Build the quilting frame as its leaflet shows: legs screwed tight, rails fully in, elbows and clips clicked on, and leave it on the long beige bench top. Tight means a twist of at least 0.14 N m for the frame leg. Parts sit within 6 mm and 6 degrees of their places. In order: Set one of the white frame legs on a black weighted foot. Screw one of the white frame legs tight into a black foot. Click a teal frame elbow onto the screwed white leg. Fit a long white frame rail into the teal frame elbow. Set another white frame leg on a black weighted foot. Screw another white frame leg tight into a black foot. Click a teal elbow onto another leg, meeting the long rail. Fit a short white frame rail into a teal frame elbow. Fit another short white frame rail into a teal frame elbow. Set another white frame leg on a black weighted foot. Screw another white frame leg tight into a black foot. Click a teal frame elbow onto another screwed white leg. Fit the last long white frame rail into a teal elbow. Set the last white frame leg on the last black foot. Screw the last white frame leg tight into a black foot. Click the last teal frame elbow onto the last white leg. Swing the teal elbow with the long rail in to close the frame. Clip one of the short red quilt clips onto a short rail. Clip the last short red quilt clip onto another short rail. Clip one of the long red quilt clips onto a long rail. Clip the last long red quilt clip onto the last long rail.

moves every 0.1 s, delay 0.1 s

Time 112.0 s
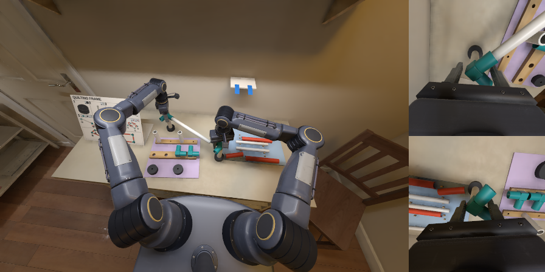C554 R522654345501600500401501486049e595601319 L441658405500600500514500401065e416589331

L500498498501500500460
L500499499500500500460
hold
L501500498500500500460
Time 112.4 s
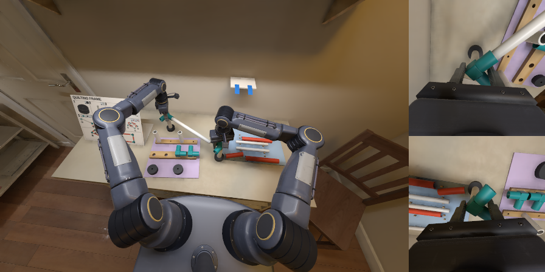C554 R522654345501600500401501486049e595601319 L440658405500600500514500401051e415588331

L501500498500500500490
L501500498500500500490
L501500499500500500490
hold
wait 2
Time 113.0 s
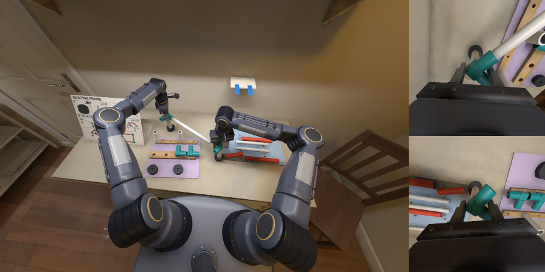C554 R522654345501600500401501486049e595601320 L440658405499600500514500401050e416588331

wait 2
R500498500 L501493498
L500486498
L499482499500499500500
L499484499500498500500e502498500
L500489500
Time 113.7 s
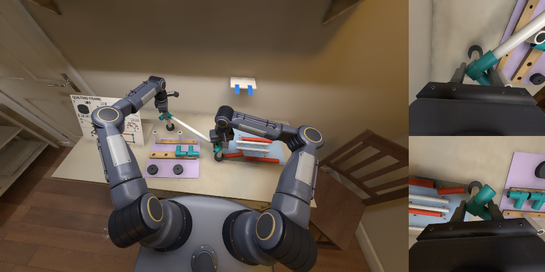C554 R522654346501600500401501486049e595601319 L440654404499600500515500401050e416586330

R500498499
L501496499
hold
hold
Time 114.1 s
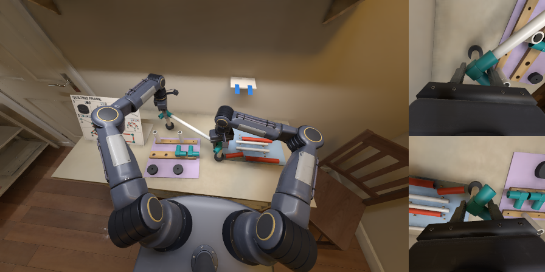C554 R522653346501600500401501486049e595601319 L440652405499600500516500401050e416586330

hold
R496498500 L501498499500501499500
R492498501501499501500
R491498502 L500498499500501499500
R493498503
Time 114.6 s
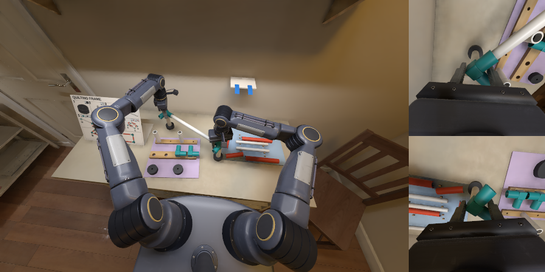C554 R520653346501600500401501485049e593601320 L440652405500600500515500401050e416586330

R494498503
R495498503
hold
hold
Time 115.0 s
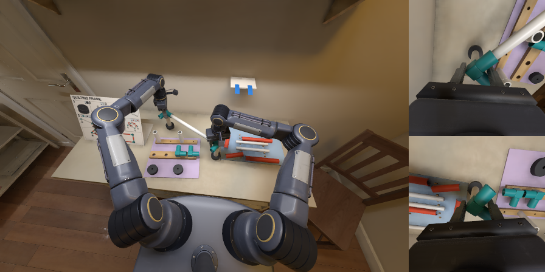C554 R517654348500600501401500485049e591601322 L440652405501600500515500401050e416586330

hold
hold
R496498503 L501500499
R492498506 L501502499
R491498507e490504505 L500502499
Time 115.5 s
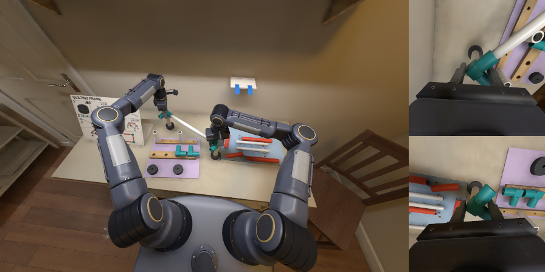C554 R516654349500600501401500485049e590601322 L440653405500600500515500401050e416587330

R493498506 L500501498
R494498505
R494497504
R494497503
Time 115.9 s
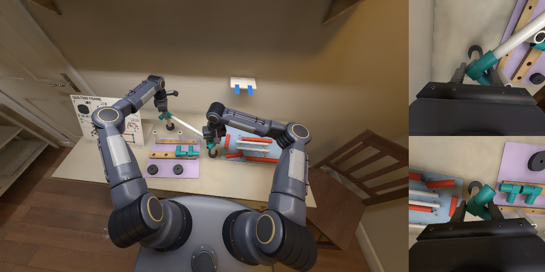C554 R512654352500600501401500485049e586602324 L440654405501600500515500401050e416587330

R495498502 L501497499
R498498501
hold
hold
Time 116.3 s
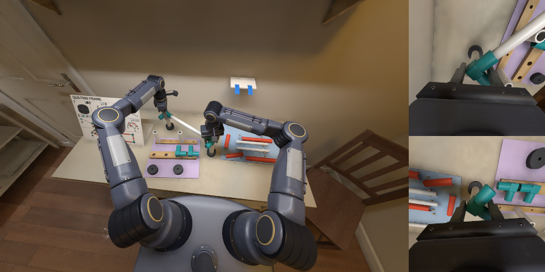C554 R511654353501600500401501485049e583601325 L440654405500600500515500401050e416587330

R500501499 L503501498
R501504499 L503504498
R501505499 L503505498
R501503498 L503503498
